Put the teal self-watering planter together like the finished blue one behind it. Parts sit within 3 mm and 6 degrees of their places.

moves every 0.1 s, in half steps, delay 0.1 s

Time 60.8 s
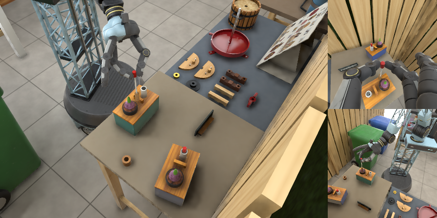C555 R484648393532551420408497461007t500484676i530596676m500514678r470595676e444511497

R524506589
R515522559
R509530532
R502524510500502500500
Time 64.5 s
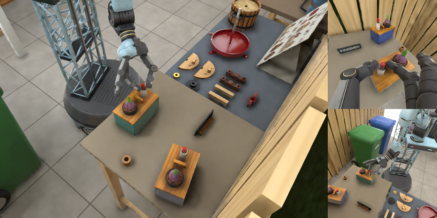C555 R488687409531551420408496462019t500478676i530603672m500520678r470603673e468535474

R500466500t500499500i500515490r500516489
R496442508t500495500i500509492m500505500r500512491
R495422514t500493500i500504496m500507500
R491414522t500490500i500505496m500510500r500503497
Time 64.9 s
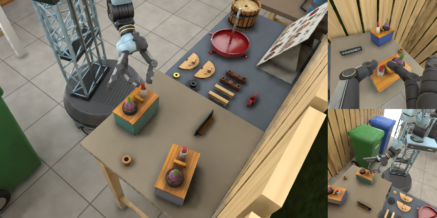C555 R488681409531551420408496462023t500476676i530621661m500522678r470621660e465530479

R491416522t500492500i500503497m500508500r500501499
R493434516r500501499
R496456510t500497500i500505496r500504496
R498480504i500505496r500503497
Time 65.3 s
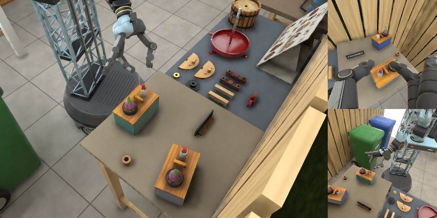C555 R486663414531551420408496462042t500466676i530619662m500532678r470622659e455516494

Rr500503497
Ri500504497r500504497
hold
R500498500r500502498
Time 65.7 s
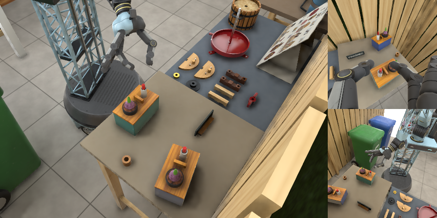C555 R486662414531551420408496462043t500465676i530624657m500532678r470624658e454514496

hold
hold
hold
hold
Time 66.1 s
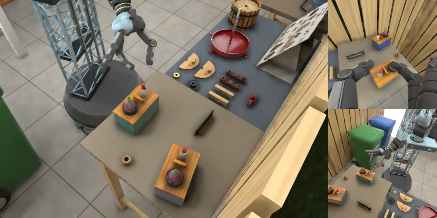C555 R486662414531551420408496462043t500465676i530624658m500532678r470625657e454514497

hold
hold
hold
hold
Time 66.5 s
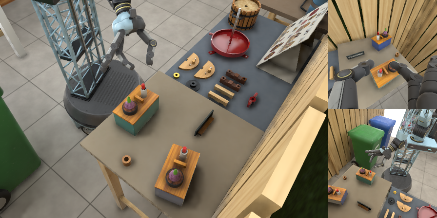C555 R486662414531551420408496462043t500465676i530624658m500532678r470625657e454514497

hold
hold
hold
hold
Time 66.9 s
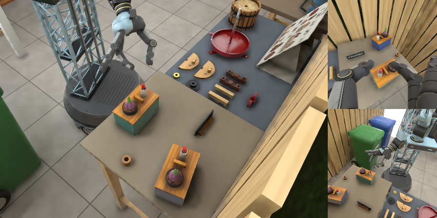C555 R486662414531551420408496462043t500465676i530624658m500532678r470625657e454514497

done
